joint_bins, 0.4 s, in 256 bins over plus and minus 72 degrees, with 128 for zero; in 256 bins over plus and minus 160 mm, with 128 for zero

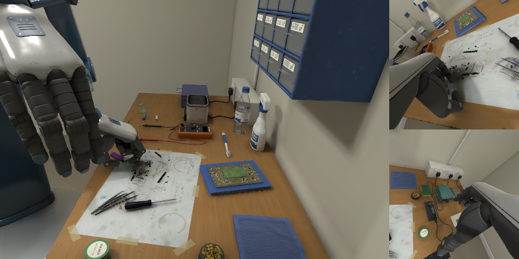R joints 46 12 -51 103 15 -99 53, 738 25 333, 0 0 -100, 100 0 0, 136, tips 21 -15 175, 30 148 177, 6 149 178, -18 150 173, -40 147 146. L joints -11 14 -23 113 -28 -100 91, 463 266 11, -1 0 -100, -34 -94 1, 13, tips 24 -42 154, 25 -91 156, 9 -62 103, -14 -58 92, -30 -56 83. Torso joints 541. Camera 1131 -93 538, -61 65 -46, 71 70 4

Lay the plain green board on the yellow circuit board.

128 128 128 128 128 128 128 255 128 128 128 128 128 128 128 128 128 128 128 128 128 128 128 128 128 128 127 128 129 129 24 128 128 128 128 128 128 128 128 128 128 128 128 128 128 128 128
